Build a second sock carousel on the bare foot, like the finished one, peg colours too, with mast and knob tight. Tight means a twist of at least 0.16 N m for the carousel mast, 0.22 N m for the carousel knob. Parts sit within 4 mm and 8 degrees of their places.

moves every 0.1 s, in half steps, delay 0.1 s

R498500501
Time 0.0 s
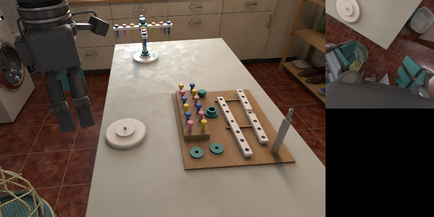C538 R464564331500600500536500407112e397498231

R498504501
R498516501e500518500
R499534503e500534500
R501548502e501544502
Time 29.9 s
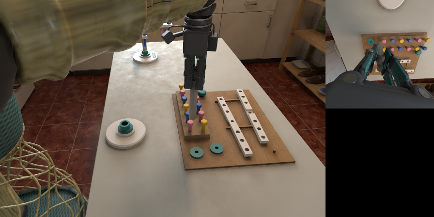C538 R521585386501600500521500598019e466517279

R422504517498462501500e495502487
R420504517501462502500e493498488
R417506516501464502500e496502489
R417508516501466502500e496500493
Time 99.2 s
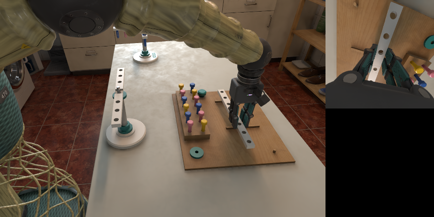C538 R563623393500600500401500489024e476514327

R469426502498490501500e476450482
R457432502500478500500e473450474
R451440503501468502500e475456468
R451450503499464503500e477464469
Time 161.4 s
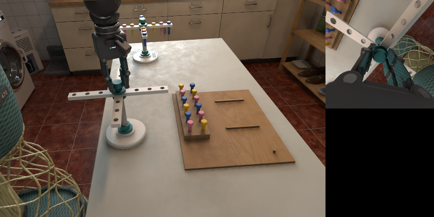C538 R467592396500600500409500458033e435467302

R498500501500500500500
hold
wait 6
R500500500500500500513
hold
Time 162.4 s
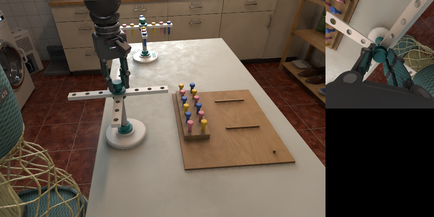C538 R467592396500600500409500458036e435467302

hold
hold
hold
R498488501500502500500
R498468501
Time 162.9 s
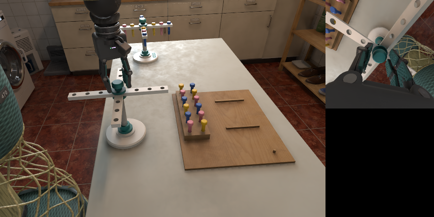C538 R467592396500600500409500458046e434466302

R500450500500502500500e478488483
R503438501500502500484e476490479
R515442505500504500500e485492486
R529456511498506501500e498498501
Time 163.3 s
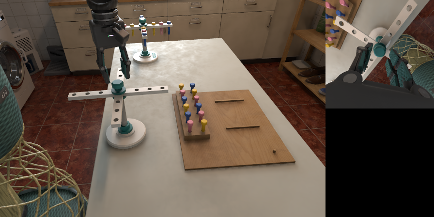C538 R467582396500600500408500460046e431464298

R552474518498508501500e515506517
R576486527500512500500e528512532
R592498530500514500500e537516543
R595510532499514498500e545522550
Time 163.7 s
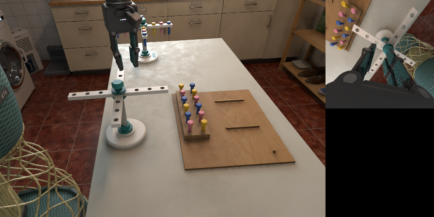C538 R478575400500600500406500466030e433465301

R594522534499516498500e547528553
R593534532502516499500e550532554
R586546529502516499500e549536552
R580558525499516498500e549540552
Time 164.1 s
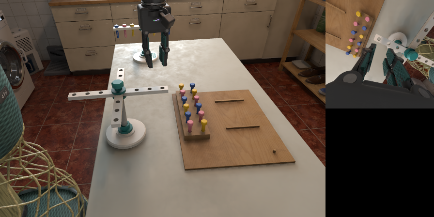C538 R499579407499600500403499477030e444471313

R570570524499514498500e548544551
R559578521501512497500e545544546
R547584517501510497500e541544539
R534586510501508497500e538544533
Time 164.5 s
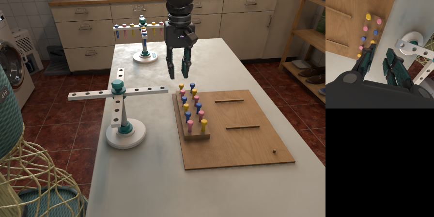C538 R516596413499600500401499489030e457484326

R523582508501506497500e532540528
R516574507501504497500e526534524
R509560504e520528518
R504548502
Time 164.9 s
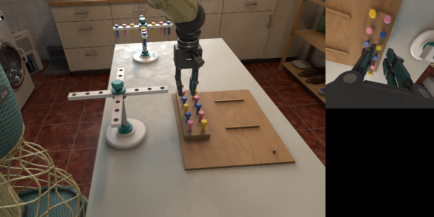C538 R521613414500600500400500493030e463492331

R500532500
R499520498
R500510500
R500504500
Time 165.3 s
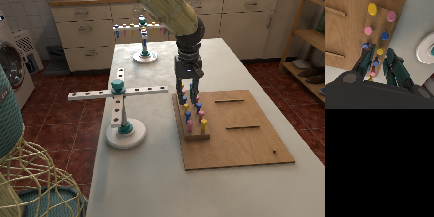C538 R521619414500600500400500493030e465494333

hold
hold
R500500500
R499510498
R497520499
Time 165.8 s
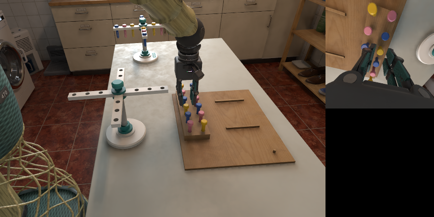C538 R521620414500600500400500493030e465494333

R497524499
R498522501e510514501
R500514500e508512498
Re502504499
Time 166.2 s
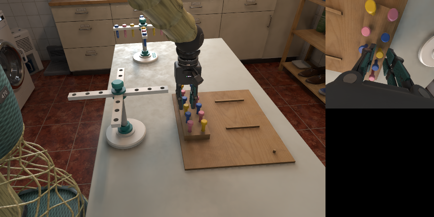C538 R521625414500600500400500493030e466496333

hold
R498498501500500500470
R498500501
hold
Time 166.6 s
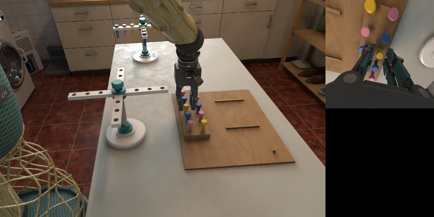C538 R521625414500600500400500493029e466496333

hold
hold
R500502500
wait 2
R500482500
R500460500
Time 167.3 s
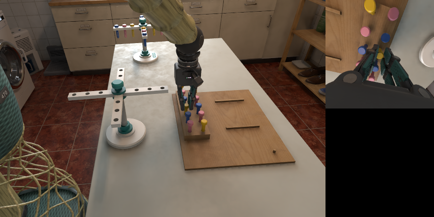C538 R521625414500600500400500493017e466496333

R495432499e480468482
R490416494e473462474
R485406490e466454469
R477402488e462452467
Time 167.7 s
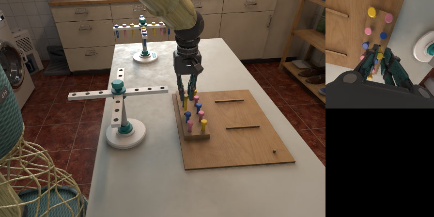C538 R520612413501600500400501493017e462490330

R473398486e458450464
R472402484499498503500e457454465
R469404483e456456463
R465408479e454458460
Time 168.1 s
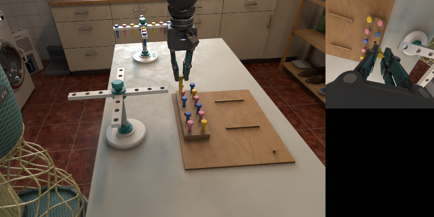C538 R514590410500600500400500492017e452479322

R453420472500498500500e452458456
R441432467e449460451
R430452460e447464448
R422470453498498501500e446468443
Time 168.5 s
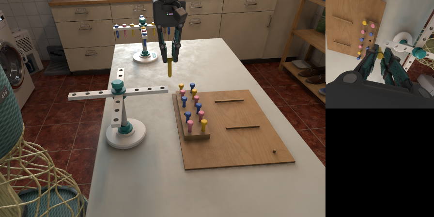C538 R502571403501600501400501491017e438467309

R418484451e447474441
R418492451e448478442
R419502452e451482448
R423508455499498503500e455486450
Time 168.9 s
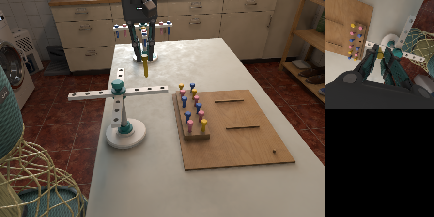C538 R485568392501600500401501490017e426462296

R434516462e465492460
R448524470e476496470
R464530477e489498481
R475532485e497500490
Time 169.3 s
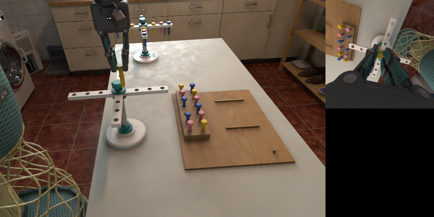C538 R472571385500600500401500489017e420461290

R486530492e503502498
R492526498
R496518500
R498512501
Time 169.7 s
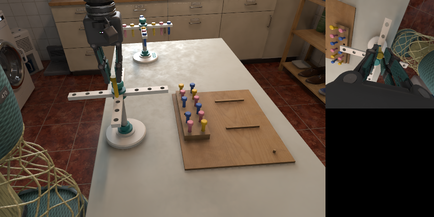C538 R468578383500600500401500489017e421461290

R500506500
R500504500
hold
hold
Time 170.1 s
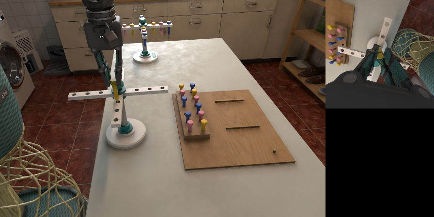C538 R468580383500600500401500489017e421461290

hold
R500504500
R501508502
R501514502
R500518500
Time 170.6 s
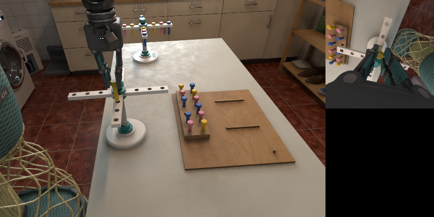C538 R468581383500600500401500489017e422461291

R500520500e513506502
R500518500
R498514501
R498508501
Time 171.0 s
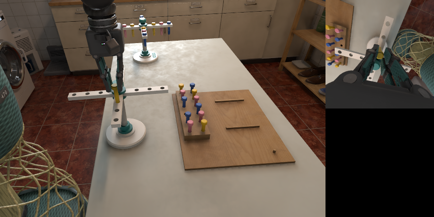C538 R468584383500600500401500489017e424462292

hold
hold
R500514500
R498526501
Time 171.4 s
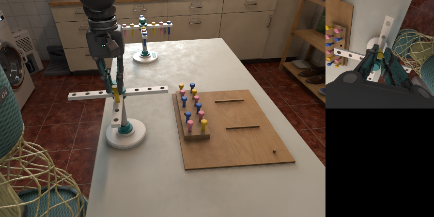C538 R468585383500600500401500489017e424462292

R498532501
R498532501e517508509
R498532501
R500532500
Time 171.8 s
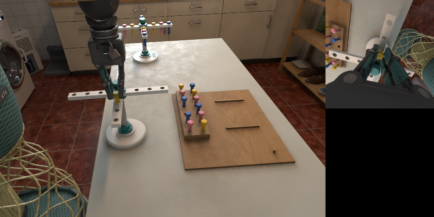C538 R468591383500600500401500489017e427463295

R500530500
R498526501
R498516501
hold
